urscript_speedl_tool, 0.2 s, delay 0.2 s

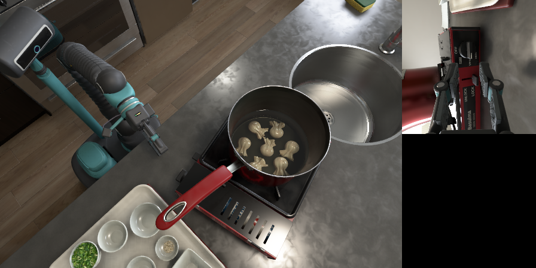R -137 656 250, 58 36 -73, -32 93 20, 31. Camera 1644, -3 91 41, 100 3 0

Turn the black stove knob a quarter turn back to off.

speedl(in_tool([-0.001, 0.016, 0.053, 0.08, 0.00, 0.03]), a=5)
rq_move(173)
